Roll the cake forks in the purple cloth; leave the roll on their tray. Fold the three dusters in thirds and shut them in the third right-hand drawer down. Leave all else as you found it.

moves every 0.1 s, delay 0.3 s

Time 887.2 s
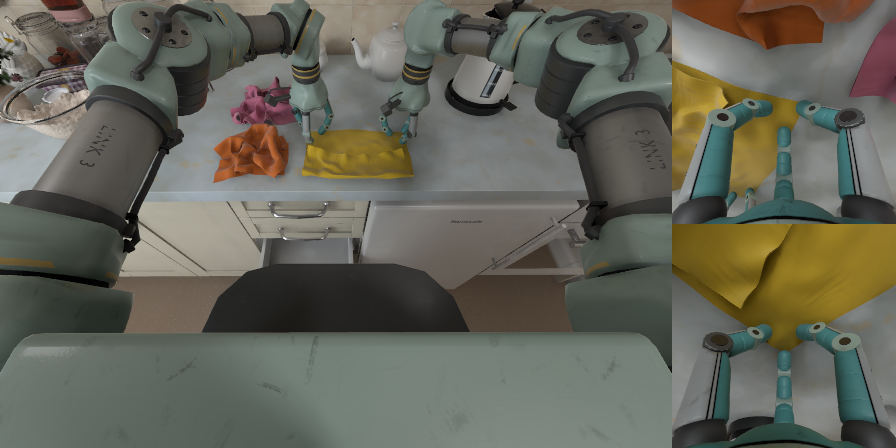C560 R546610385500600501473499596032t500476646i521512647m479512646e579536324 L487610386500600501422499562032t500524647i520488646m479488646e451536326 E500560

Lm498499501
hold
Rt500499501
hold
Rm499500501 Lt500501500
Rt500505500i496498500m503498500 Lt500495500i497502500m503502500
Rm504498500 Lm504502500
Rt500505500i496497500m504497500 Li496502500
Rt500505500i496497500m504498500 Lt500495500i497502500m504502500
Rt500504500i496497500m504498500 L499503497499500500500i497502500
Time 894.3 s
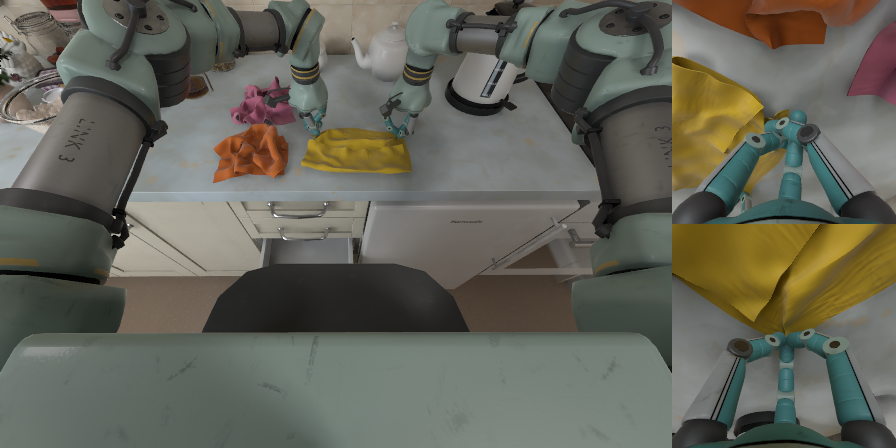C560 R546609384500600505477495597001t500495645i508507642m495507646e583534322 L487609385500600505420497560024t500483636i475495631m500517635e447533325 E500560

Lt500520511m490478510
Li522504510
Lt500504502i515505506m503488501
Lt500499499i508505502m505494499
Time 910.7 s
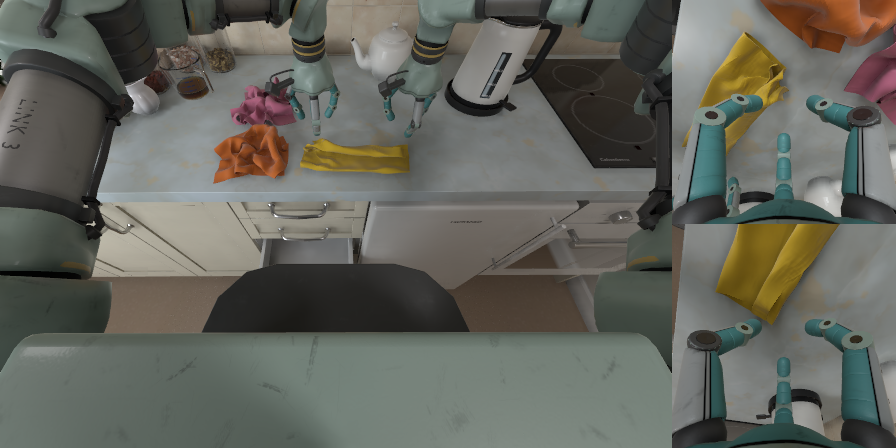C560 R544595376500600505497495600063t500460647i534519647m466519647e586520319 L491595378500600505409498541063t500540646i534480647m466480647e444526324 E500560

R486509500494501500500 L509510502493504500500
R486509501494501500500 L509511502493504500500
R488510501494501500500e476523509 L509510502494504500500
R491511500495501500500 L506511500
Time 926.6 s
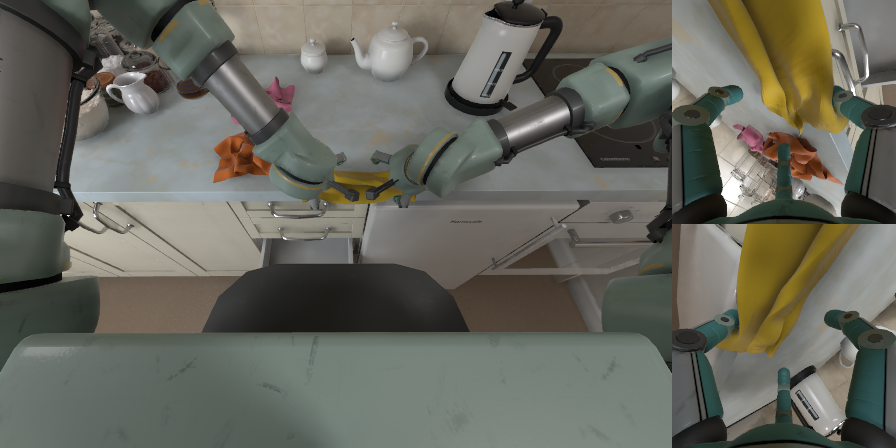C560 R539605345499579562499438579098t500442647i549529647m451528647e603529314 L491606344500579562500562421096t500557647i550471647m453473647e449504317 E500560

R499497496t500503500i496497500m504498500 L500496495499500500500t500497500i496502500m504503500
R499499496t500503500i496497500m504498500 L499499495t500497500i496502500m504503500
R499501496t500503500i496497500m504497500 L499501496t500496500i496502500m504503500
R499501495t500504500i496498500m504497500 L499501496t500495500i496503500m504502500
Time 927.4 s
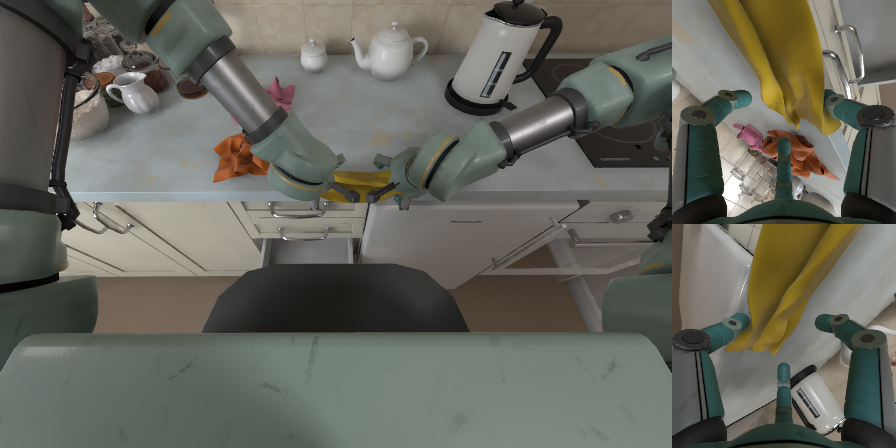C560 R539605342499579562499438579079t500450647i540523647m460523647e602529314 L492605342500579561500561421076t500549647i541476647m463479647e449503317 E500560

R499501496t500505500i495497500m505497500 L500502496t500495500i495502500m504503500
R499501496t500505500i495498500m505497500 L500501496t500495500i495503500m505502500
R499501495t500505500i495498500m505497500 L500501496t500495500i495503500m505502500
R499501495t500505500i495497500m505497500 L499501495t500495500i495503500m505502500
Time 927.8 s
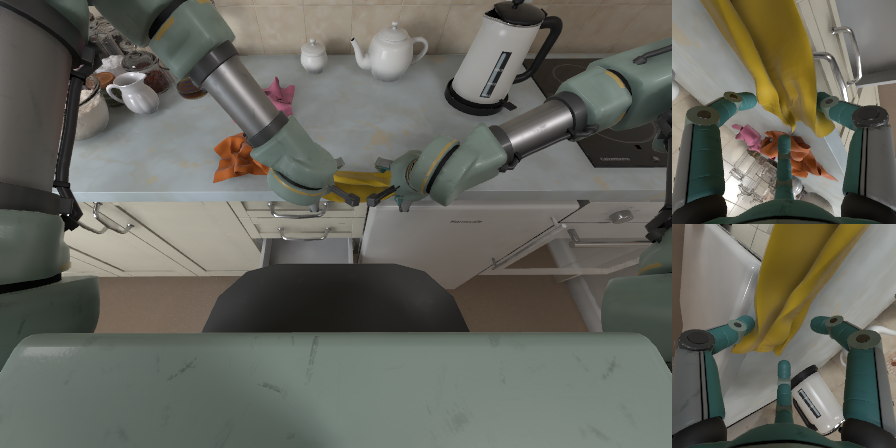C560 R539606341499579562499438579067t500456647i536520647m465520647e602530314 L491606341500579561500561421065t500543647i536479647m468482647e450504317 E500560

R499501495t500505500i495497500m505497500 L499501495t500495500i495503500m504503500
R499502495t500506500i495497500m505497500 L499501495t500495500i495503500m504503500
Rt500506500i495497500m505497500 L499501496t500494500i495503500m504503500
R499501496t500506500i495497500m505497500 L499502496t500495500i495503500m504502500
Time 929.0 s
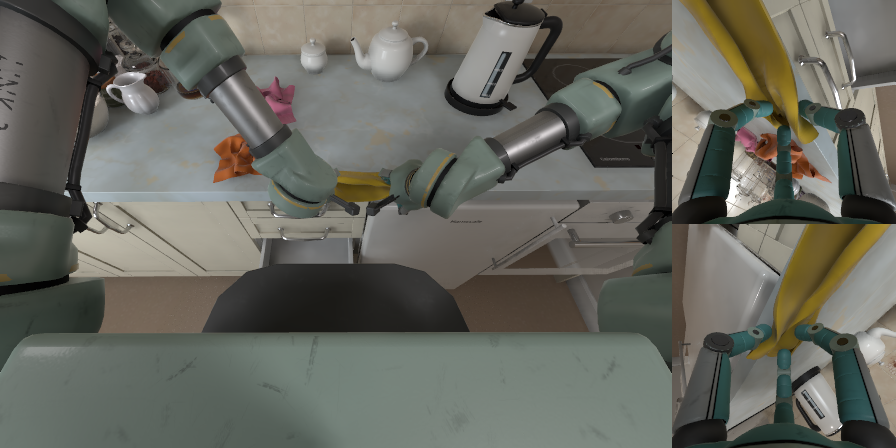C560 R539609338499579561499439579027t500477647i518511647m483510647e601532315 L492609338500579561500561421028t500524647i519489647m482490647e452506318 E500560

R499501495t500506500i495497500m505497500 L500502496t500494500i495503500m505502500
R499501495t500506499i494497499m506497499e502508500 L500502496t500494500i495503500m505503500
R499502495t500506499i494497499m506497499e504514499 L499501495t500494500i494504500m505503500
Rt500505500i495497500m505497500e505514499 L499501495t500494499i494504499m505503499
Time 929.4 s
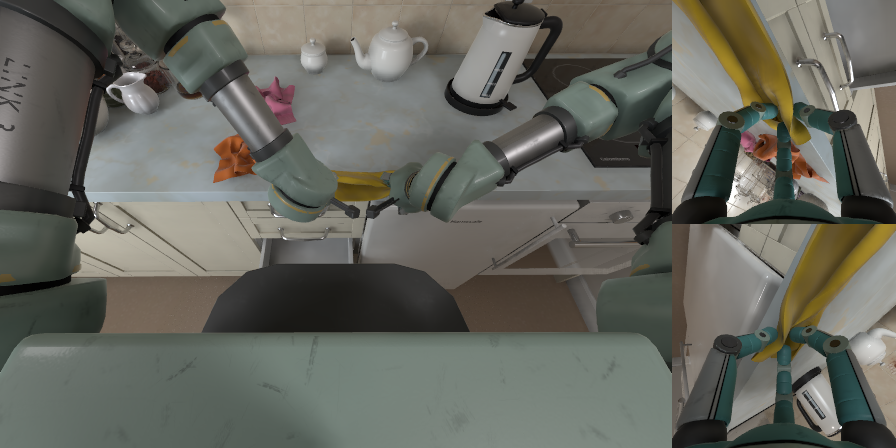C560 R539609337499579562499438579013t500485647i513507647m488507647e601533315 L492610337500579561500561421015t500517647i513492647m487493647e453507318 E500560

R500500497t500504500i495497500m504497500 Lt500494499i494504499m505503499
R500499497t500505500i495497500m505497500 Lt500494500i493504499m505503500
Rt500506499i493496499m506496499 Lt500494499m505504499
Rt500507499i492495498m507496498 Lt500498499i497503498m506505499
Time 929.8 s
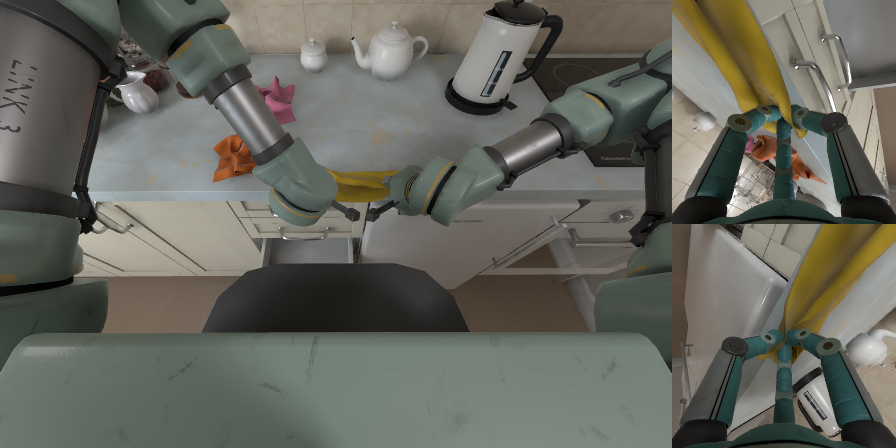C560 R539610336499579561499439579003t500489647i508505648m493504648e602537315 L492610335500579561500561421006t500512647i509495648m491495647e454508319 E500560

Rt500511495i487492492m513492492 Lt500495497i494505496m504504497
Rt500524485i470482476m529483476 Lt500482491i478514485m520512486
Rt500535474i459476458m540476458 Lt500470481i465521469m532520470
Rt500537471i457474452m542475453 Lt500463472i460525455m538524457
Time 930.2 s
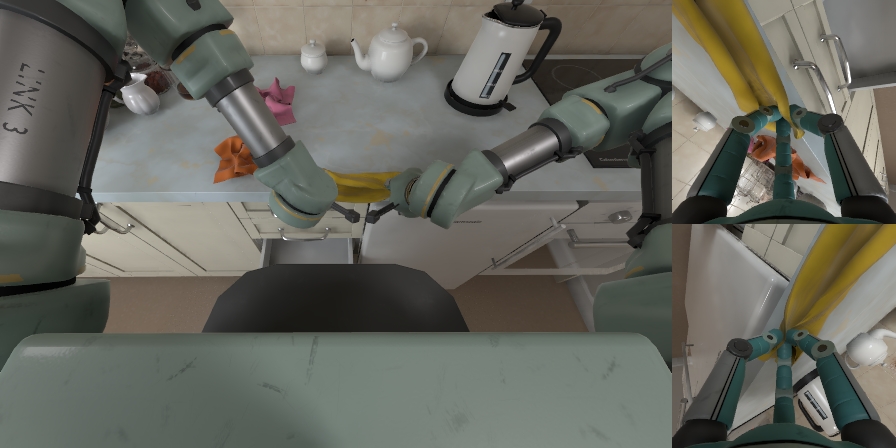C560 R539611336499579562499438579001t500490649i507505650m494504649e602537315 L492611335500579561500561421004t500512648i507495649m493495649e454508319 E500560

Lt500464473
Rt500536472m541474454 Li461526456
hold
hold
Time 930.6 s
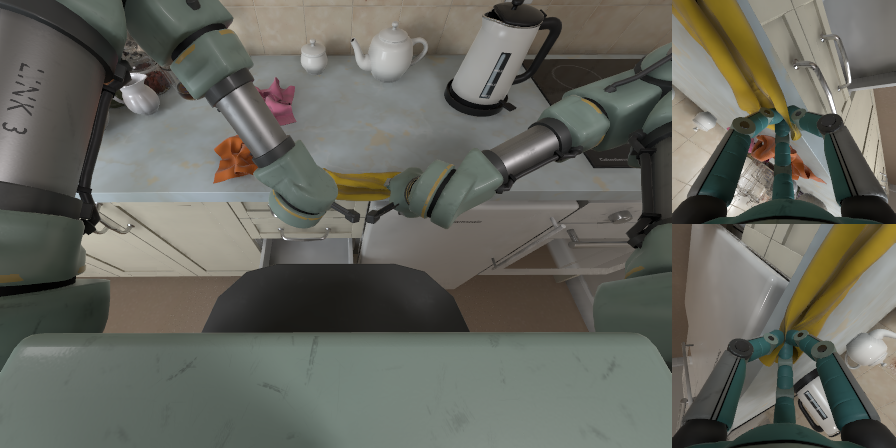C560 R539611336499579562499438579000t500492648i507505649m496505648e602537315 L492611335500579561500561421000t500510647i505494648m495495647e454508319 E500560

R499492500498500500500 L499492500498500500500
R499483502496500500500 L499484501496500500500
R500471505492501500500 L499472504492499500500
R499463505490500500500 L499464504490499500500
R498458503489500500500 L498458503489499499500
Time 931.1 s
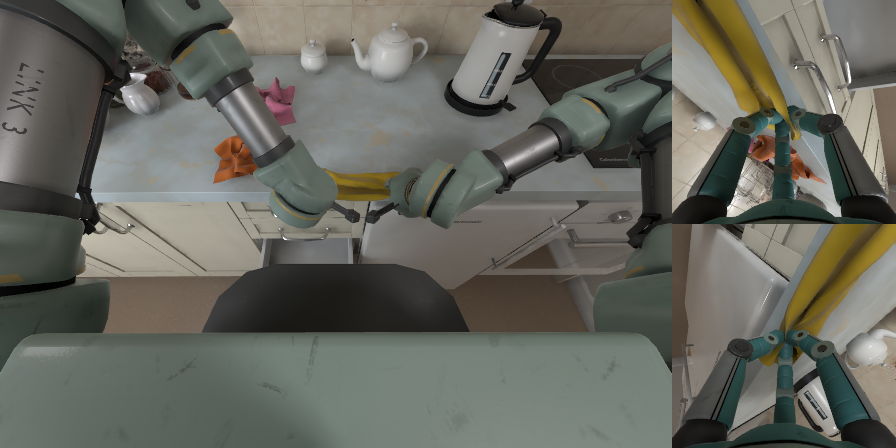C560 R539609336499580560499440580000t500492648i507505649m496505648e602535314 L491609336499580560500560420000t500510648i505494648m495495647e452506318 E500560

R496456500489500500500 L497457500490500499500
R496456499490500500500 L496457498490500499500
R495456498490500500500 L495457498490500500500
R496457498490500500500 L495457498490500500500
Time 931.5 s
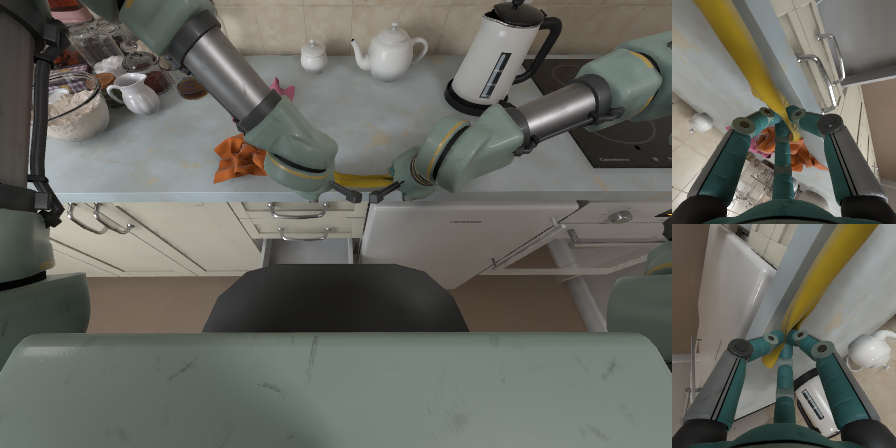C560 R539596337500587550499450587000t500492648i507505649m496505648e605521310 L491596337499587550501550413000t500510648i505494648m495495647e443495312 E500560

R495458497490500500500 L495457498490500500500
R492459496491500500500 L492459495491500500500
R487461493491500500500 L487462493491500500500
R482463491492500500500 L482464490491500500500
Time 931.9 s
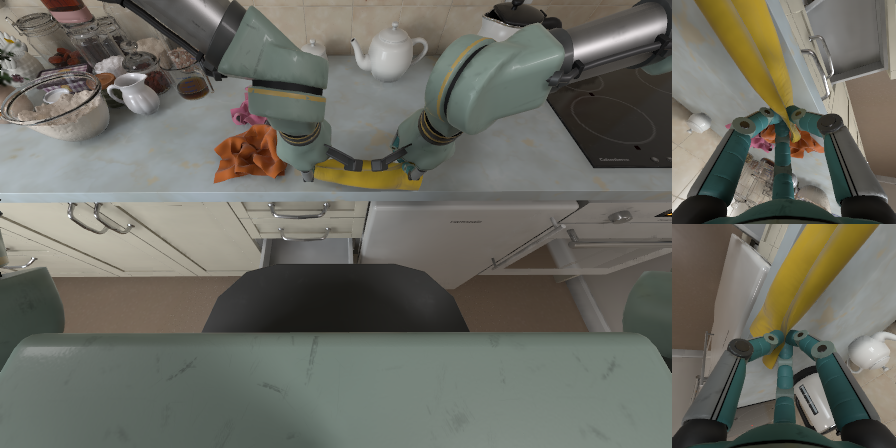C560 R538582337499592539499461592000t500492648i506505649m496505648e605509305 L490582336500592539501539408000t500510648i505494648m495495647e434486304 E500560

R478465489492500499500e479477498 L478465489491500500500
R476466488492501499500 L476466487492500500500
R475468487492500499500 L475468487492500500500
R472474488493500500500 L472475487493500500500
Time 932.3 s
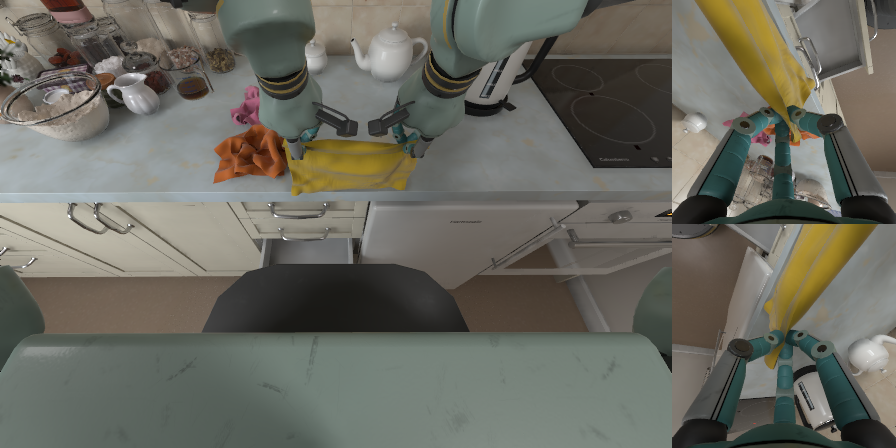C560 R534570334499595531499469595000t500492648i506505649m496505648e601499302 L486571334500595530501530405000t500510648i505494648m495495647e425481297 E500560

R468482488494500500500 L468482488494500500500e472499482
R464490489495500500500 L464490488495500500500
R461494488496501500500 L461494489496500501500
R460496488497500500500 L460496488496500501500
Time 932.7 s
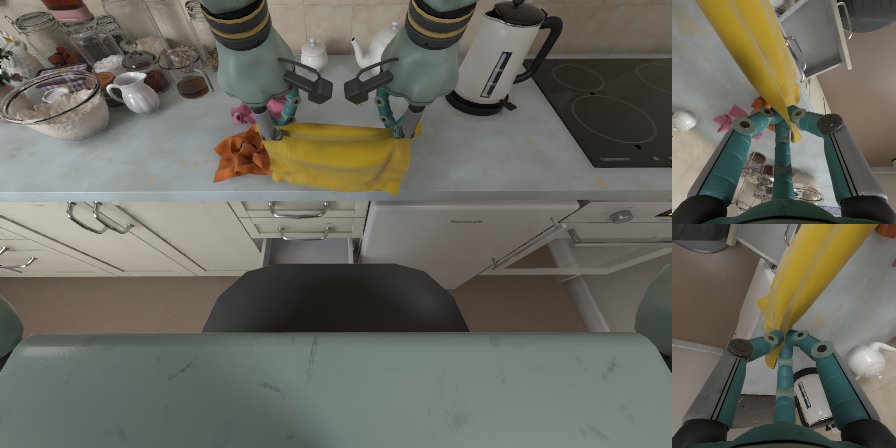C560 R525560330500598522499478598000t500492648i506505649m496505648e591491302 L477560330500598522501522402000t500510648i505494648m495495647e415479290 E500560

R461497488497500501500 L461497489497500501500e463516487
R467497490497500501500 L467497490497500500500
R475498492 L475498492
R486498495 L486498495
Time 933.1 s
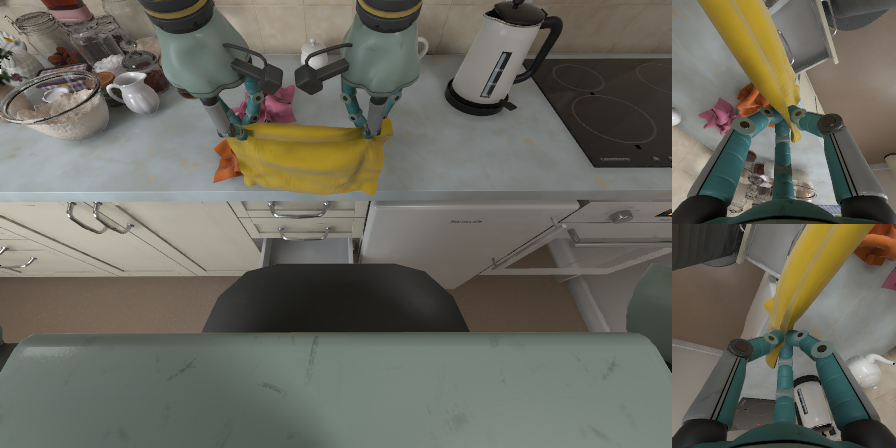C560 R510558326500599516499484599000t500492648i506505649m496505648e578487304 L462558325500599516501516401000t500510648i505494648m495495647e403481283 E500560

hold
hold
hold
L501499499
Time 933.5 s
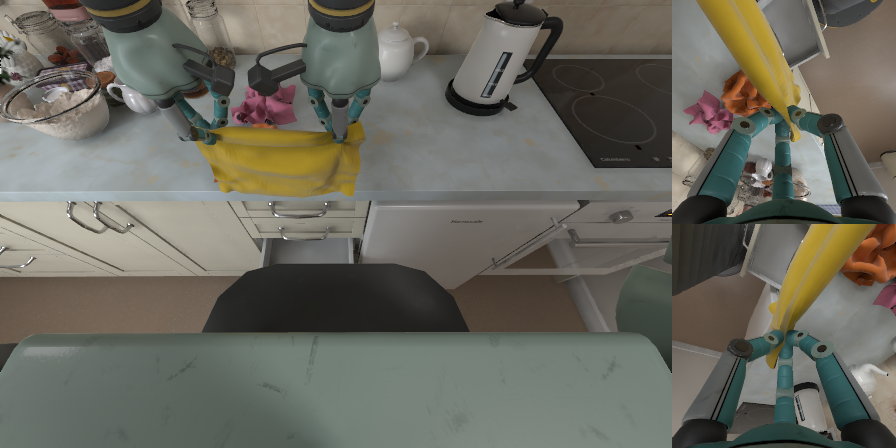C560 R504558324500599515499485599000t500492648i506505649m496505648e573486305 L455558324500599514501514401000t500510648i505494648m495495647e397485280 E500560

R500499499
hold
hold
hold
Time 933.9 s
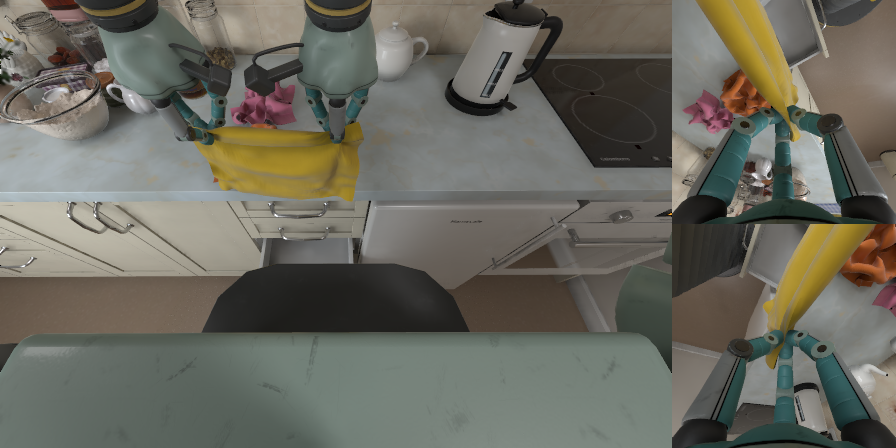C560 R503558324500599515499485599000t500492648i506505649m496505648e572486305 L455558324500599514501514401000t500510648i505494648m495495647e396485280 E500560

hold
hold
hold
hold
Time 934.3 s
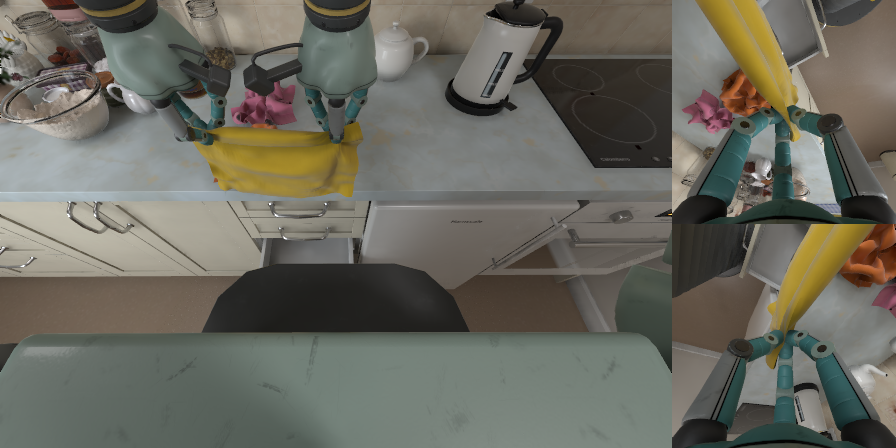C560 R503558324500599515499485599000t500492648i506505649m496505648e572486305 L455558324500599514501514401000t500510648i505494648m495495647e396485280 E500560

hold
hold
hold
R501507499499500500500 L501507498
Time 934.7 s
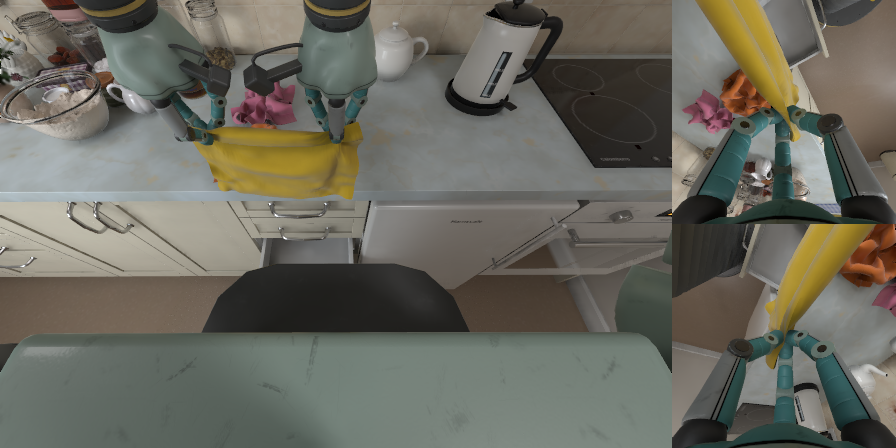C560 R503558324500599515499485599000t500492648i506505649m496505648e572486305 L455558324500599514501514401000t500510648i505494648m495495647e396485280 E500560

R501517499 L501517498499500500500
R501531498498500499500e497521517 L500531498
R500541498 L500540499498500500500
R500547498498500500500 L500547499
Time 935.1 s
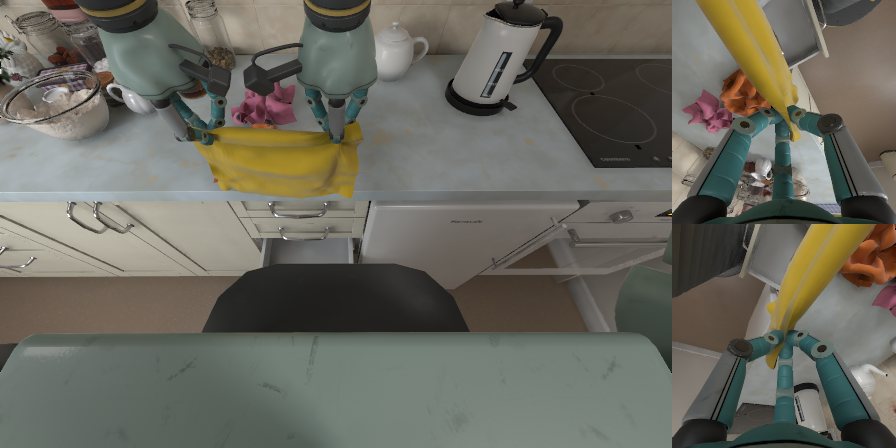C560 R503560324500599514499486599000t500492648i506505649m496505648e572487306 L455560323500599514501514401000t500510648i505494648m495495647e396486281 E500560

R500549498i458474453 L500549498498500500500e496531527
R500549498498500500500 L500548497e497535527
R500548497 L500548497499500500500e498533525
R500549497 L500548497e500532524
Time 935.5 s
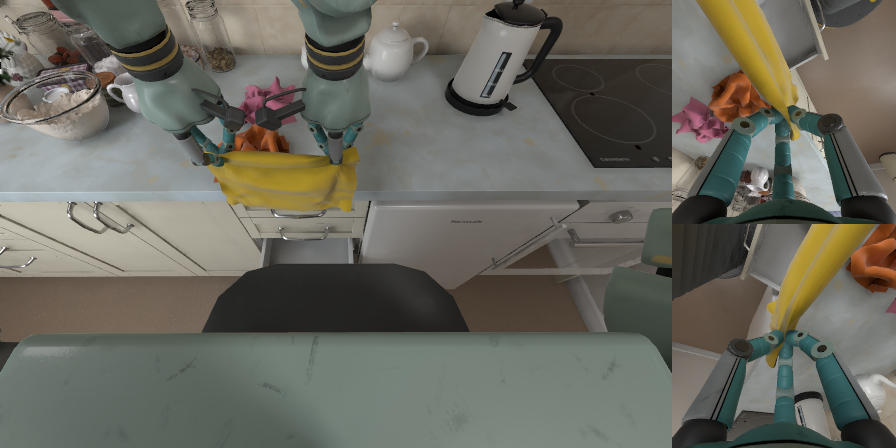C560 R503573324500599512499488599000t500492648i506505649m496505648e570496313 L455573323500599512501512401000t500510648i505494648m495495647e396493288 E500560

R501548498 L500548498e499538524
R501548498 L501548498e499540523
R501549498 L501548498501500500500e500540521
R501549498501500501500 L501548498e500542519
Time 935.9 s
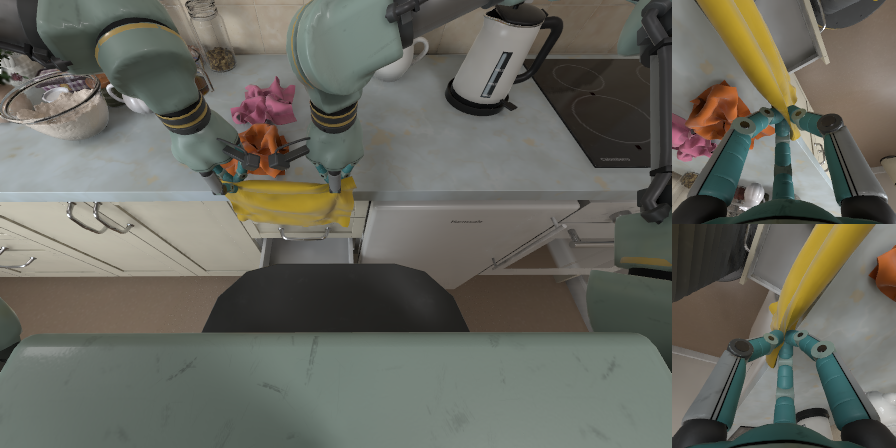C560 R503591323501599511499489599000t500492648i506505649m496505648e567507319 L455591323500599511501511401000t500510648i505494648m495495647e395504296 E500560

R501549498 L501548498e501544518
R501548498502500500500 L501548498502500500500
R501548498 L501548498
R501548498502500500500 L500548498
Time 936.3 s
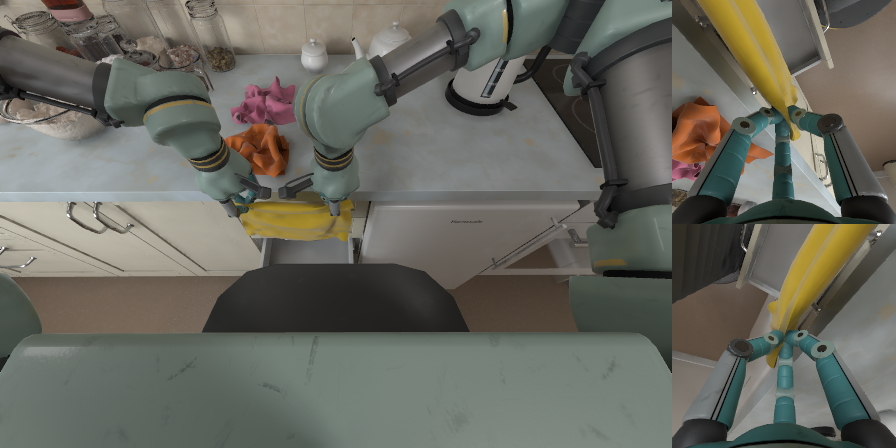C560 R503608323501599511499489599000t500492648i506505649m496505648e565520323 L455608322500599511501511401000t500510648i505494648m495495647e394519303 E500560

R501548498 L500549498501500500500
R501548499502500501500 L501548499502500500500
R501549501 L501548500503500500500
R501548502503500500500e497549500 L501548502503500500500
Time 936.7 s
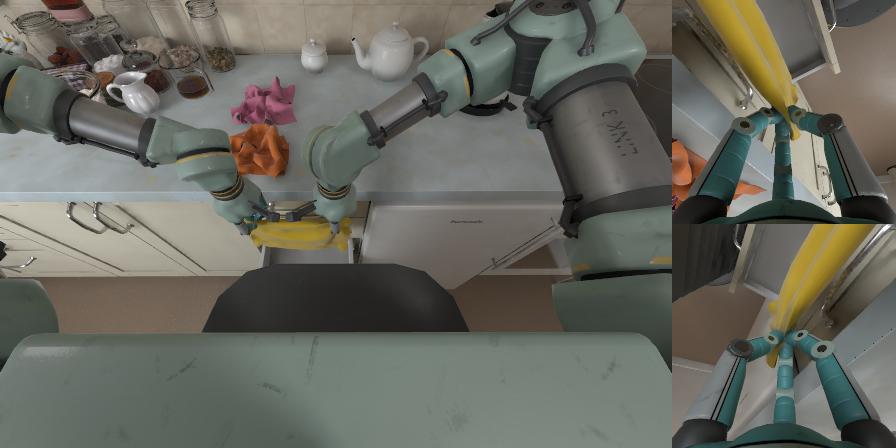C560 R503625323501599513499487599000t500492648i506505649m496505648e562534326 L455625322500599513501513401000t500510648i505494648m495495647e396532308 E500560

R501548503503500500500e498548498 L501548503503500500500e506544504
R501548503504500500500e498546496 L501548503503500500500e503548500
R502548503504500501500 L501548503504500500500e503548497
R501548503504500501500 L500548504504500500500
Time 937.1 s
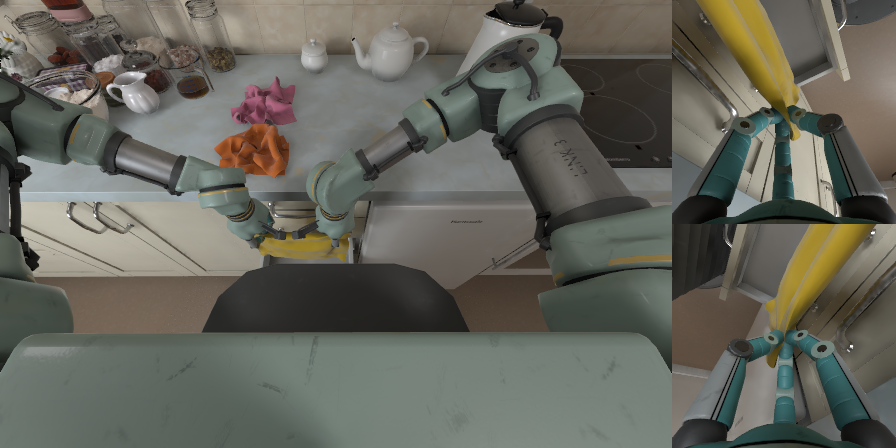C560 R503643323501599515499485599000t500492648i506505649m496505648e561550327 L455643323500599515501515401000t500510648i505494648m495495647e398546310 E500560

R501548504504500500500 L500548504504500500500
R501548506504500500500 L501547507504500500500
R501546508504500500500 L501545508504500500500
R501539509e501538487 L501538509
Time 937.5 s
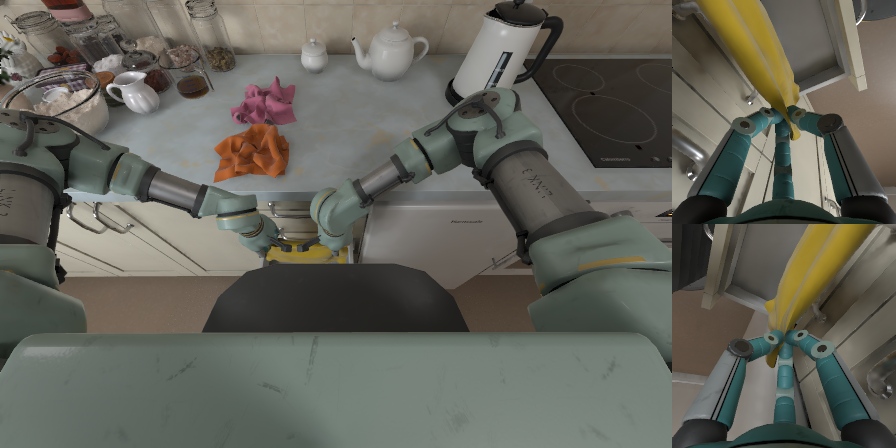C560 R503662325501598520499480598000t500492648i506505649m496505648e560565324 L455662325500598520501520402000t500510648i505494648m495495647e400561309 E500560

R501529507502500501500e504532488 L501529507503500500500
R501516504e505523491 L501516504
Re503512495
R501500500501500500500
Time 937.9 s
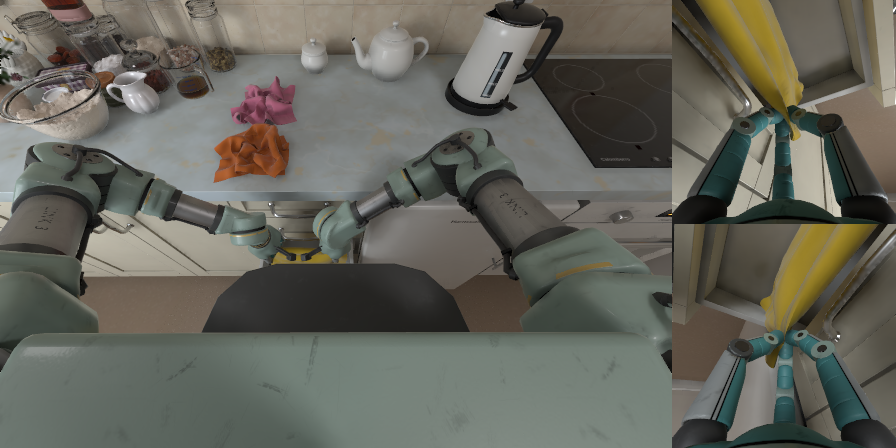C560 R503676328501597523499477597000t500492648i506505649m496505648e559578320 L455676327499597523501523403000t500510648i505494648m495495647e403572308 E500560

hold
L500499499
hold
hold
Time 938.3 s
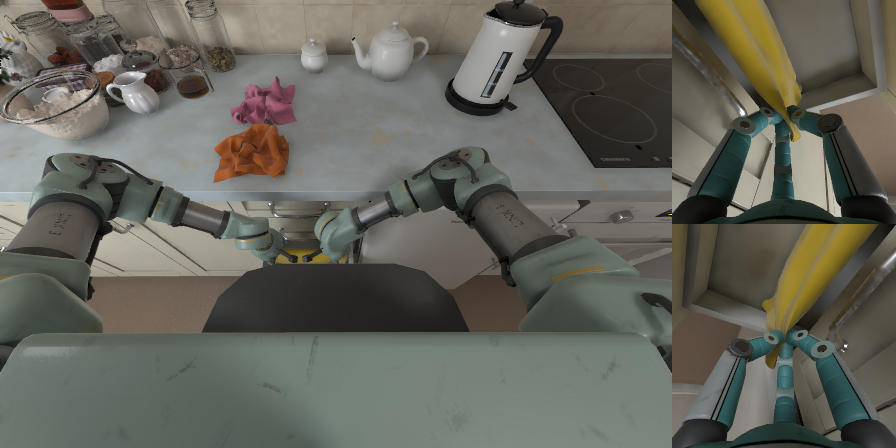C560 R503679329500597524499476597000t500492648i506505649m496505648e560581319 L455679328500597524501524403000t500510648i505494648m495495647e404574308 E500560

L501498499
L502498499
R502498499
hold
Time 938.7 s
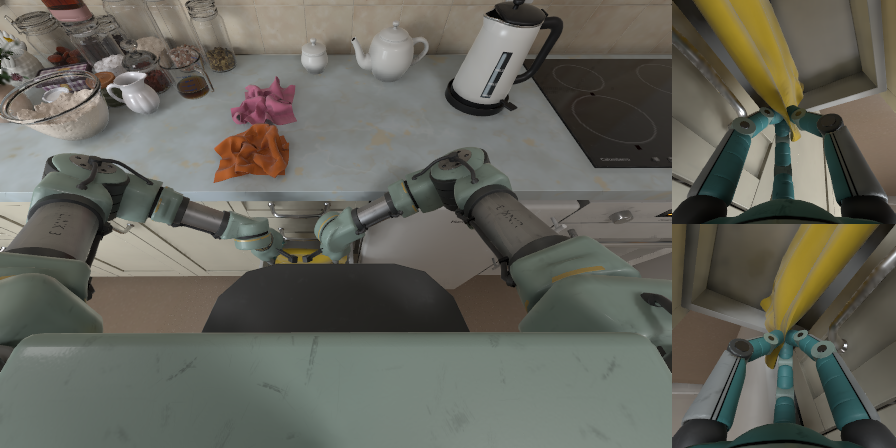C560 R503679329500597524499476597000t500492648i506505649m496505648e560581319 L455679328500597524501524403000t500510648i505494648m495495647e404574308 E500560

R502499499
hold
hold
hold
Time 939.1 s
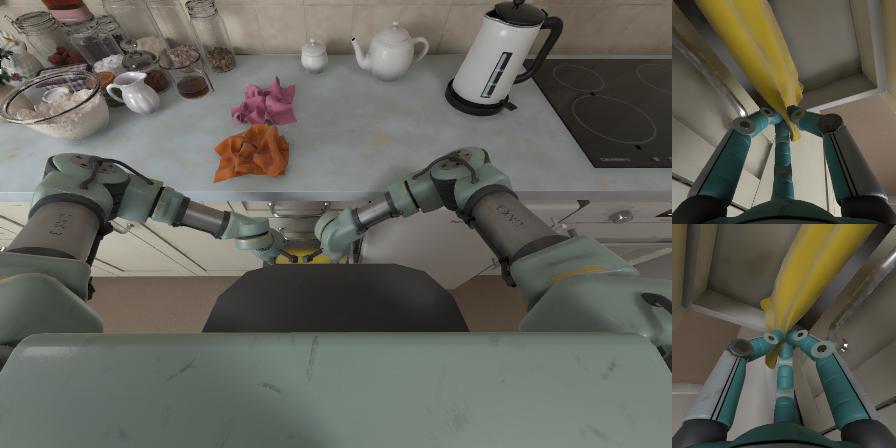C560 R503679329500597524499476597000t500492648i506505649m496505648e560581319 L455679328500597524501524403000t500510648i505494648m495495647e404574308 E500560

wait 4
R500502498499500500500 L500502498499500500500
R500505496 L500506496
R500511493497500500500 L500511493497500500500
R500514490496500501500 L500514490496501500500
R500515488495500501500 L501515488495501500500
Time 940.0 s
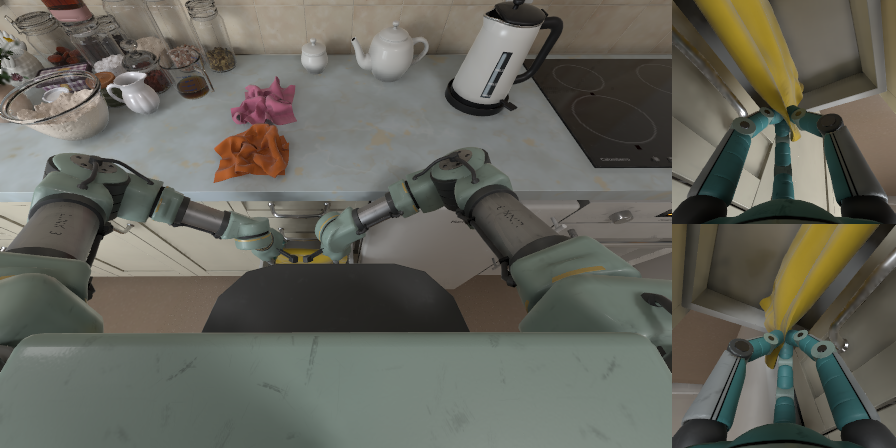C560 R503679329501597523499477597000t500492648i506505649m496505648e560581319 L455679328500597524501524403000t500510648i505494648m495495647e404574308 E500560

R500514485495500501500 L501515486495500500500
R501514484495500500500 L501514484495500500500
R501514484495500500500 L500513483494500500500
R501514483494500500500 L501513484494500500500
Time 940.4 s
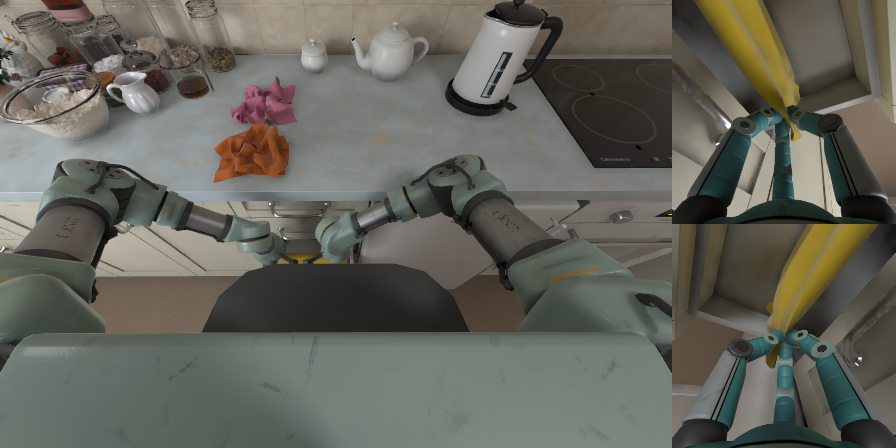C560 R503685325500598518499482598000t500492648i506505649m496505648e560585317 L455685324500598518500518402000t500510648i505494648m495495647e405578307 E500560

R500513483494500500500 L501513484494500500500
R501512484494500500500 L501513483495500500500
R501512483495500500500 L500512483495500500500
R501512483495500500500 L500512482495500500500
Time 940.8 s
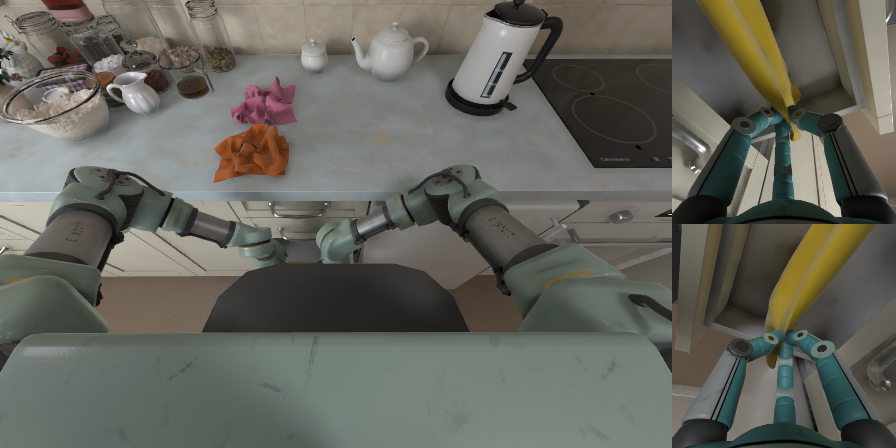C560 R503690319500599511499489599000t500492648i506505649m496505648e559589315 L455690319500599511501511401000t500510648i505494648m495495647e407581307 E500560

R501513482496500500500 L500512483495500500500
R501512482496500500500 L501512483496500500500
R501512483496500500500 L501511483496500500500
R501510485496500500500 L501510485496500500500
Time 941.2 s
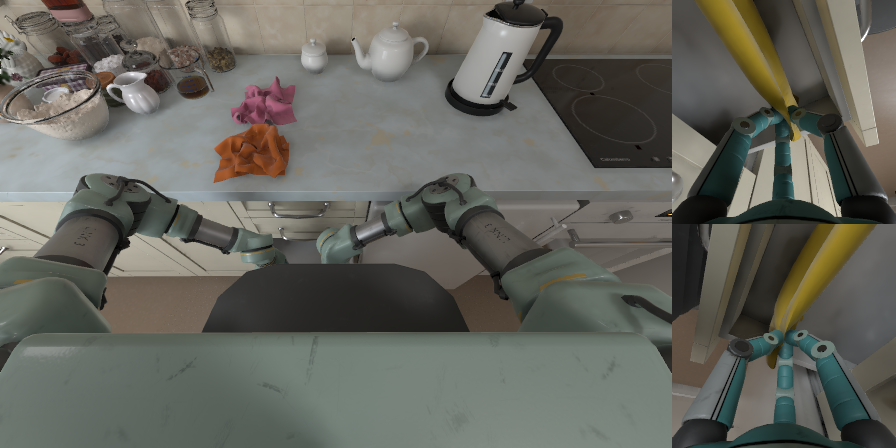C560 R503695313500600505499495600000t500492648i506505649m496505648e558593313 L455695313500600505501505400000t500510648i505494648m495495647e408584305 E500560

R501507488497500500500 L500507489
R500503493 L501504493
hold
hold
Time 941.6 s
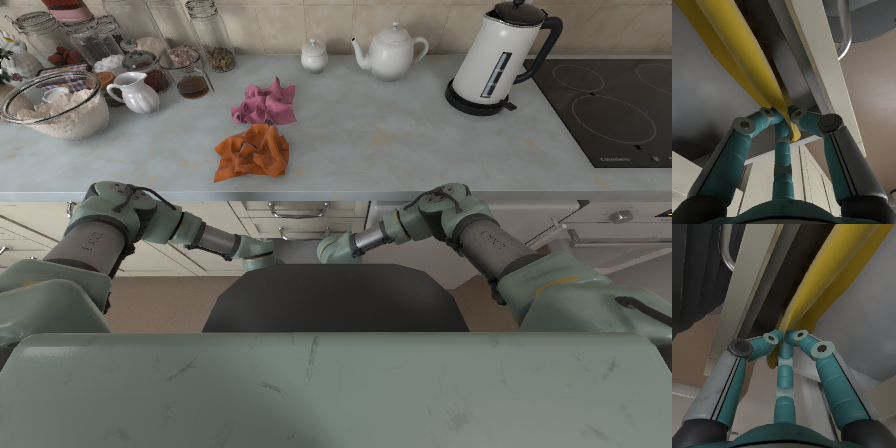C560 R503699309500600501499499600000t500492648i506505649m496505648e558596311 L455699308500600501501501400000t500510648i505494648m495495647e409587304 E500560

L500498499
hold
R501499499
hold
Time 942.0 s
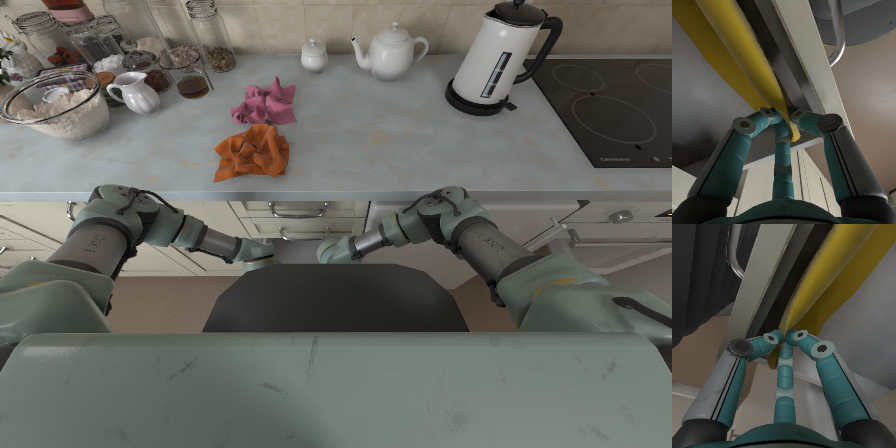C560 R503700307500600500499500600000t500492648i506505649m496505648e558597310 L455700307500600500501500400000t500510648i505494648m495495647e409588304 E500560

hold
R501500502e498498502 L501500502
R501501506e497498502 L501501506
R501503512e496499501 L501503511
R501505514499500501500e496501499 L500504514
R500508515 L500507515
R501509514500500501500 L500509515
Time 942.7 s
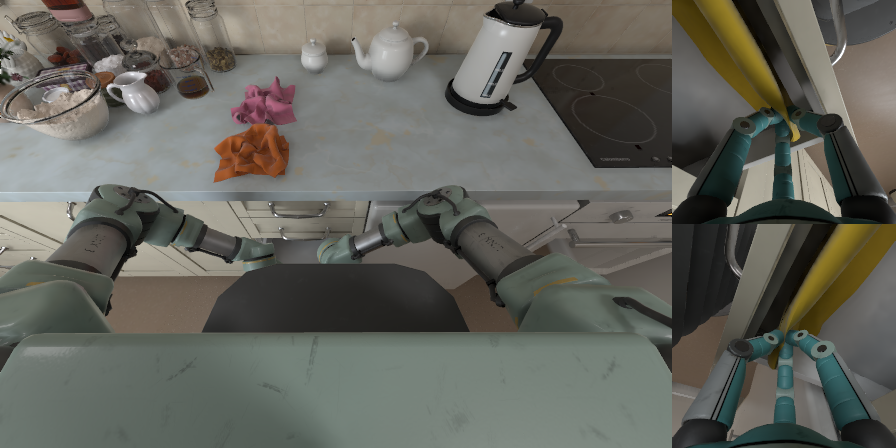C560 R503700309501600500499500600000t500492648i506505649m496505648e557596311 L455700308500600500501500400000t500510648i505494648m495495647e409588304 E500560

R500510514501500500500 L501511514
R501511514 L500511514501500501500
R501511514502500500500 L501511513
R501512513 L501511512502500500500
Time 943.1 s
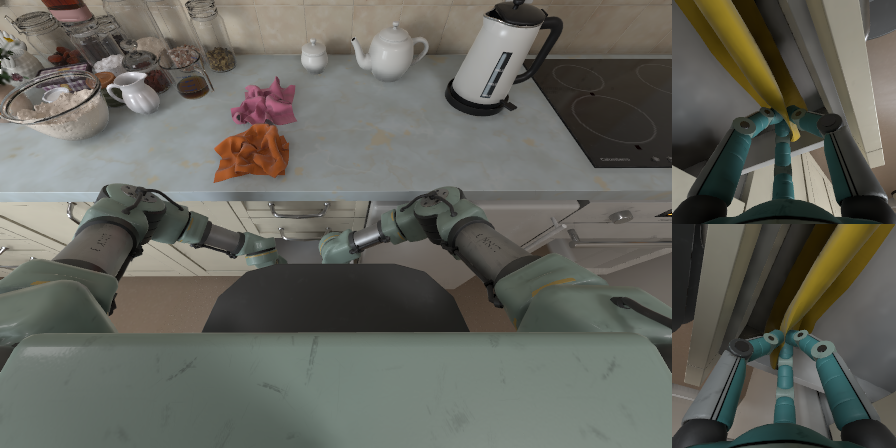C560 R503703314500600500499500600000t500492648i506505649m496505648e555597310 L455703314500600500501500400000t500510648i505494648m495495647e412589305 E500560

R500513511502500500500 L500512511
R500514510502500500500 L500514510502500500500
R501514509502500500500 L500514510502500500500
R501514509503500500500 L501515509503500500500
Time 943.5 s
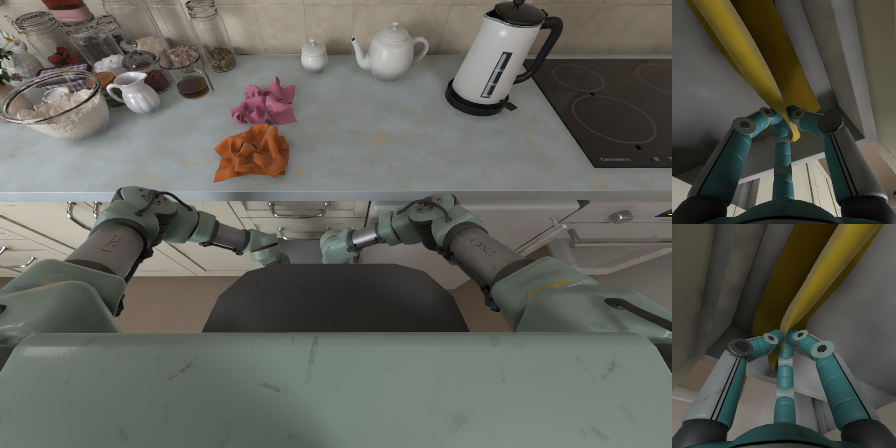C560 R503708319500600501499499600000t500492648i506505649m496505648e552600307 L455708319500600501501501400000t500510648i505494648m495495647e416592305 E500560

R501514509 L501514509
R500515508 L501514508502500500500
R501513506 L500512506
R500510503 L500510504
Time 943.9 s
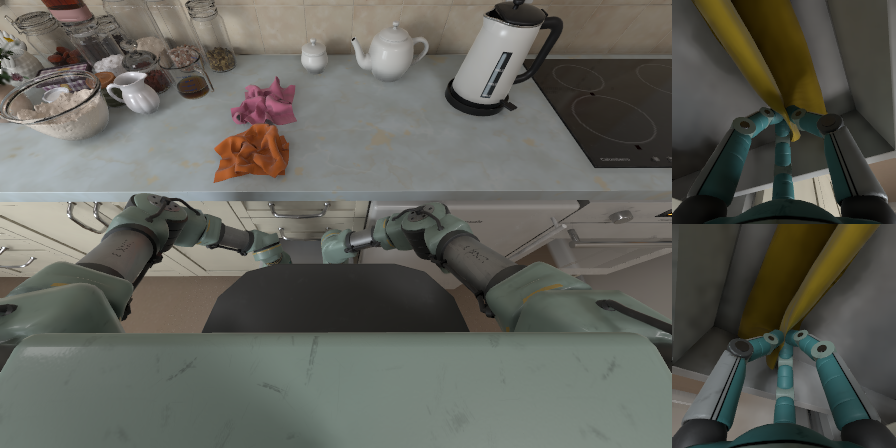C560 R503713323500600504499496600000t500492648i506505649m496505648e549604304 L455713322500600504501504400000t500510648i505494648m495495647e420596304 E500560

R501505502
hold
hold
hold
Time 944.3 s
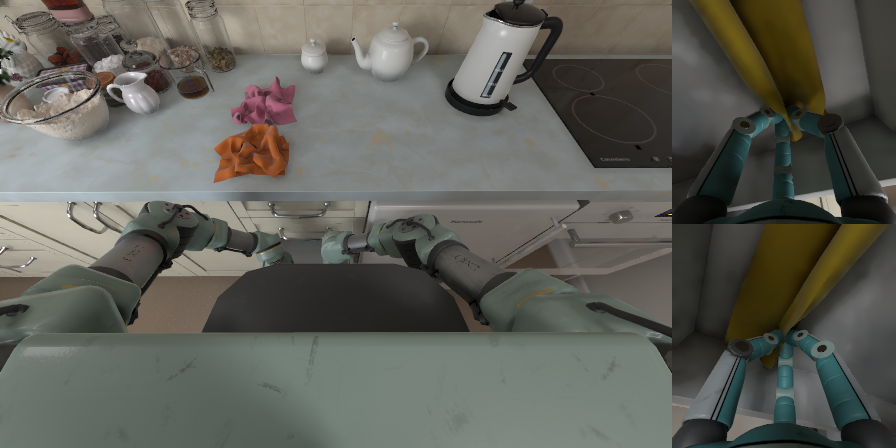C560 R503718325500600505499495600000t500492648i506505649m496505648e545607300 L455718325500600505501505400000t500510648i505494648m495495647e423599303 E500560

L500499499
hold
hold
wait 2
R500500499501496500500t500533475i460476458m538475459 L500499499500504501500t500467475i464524460m535523462e500503498
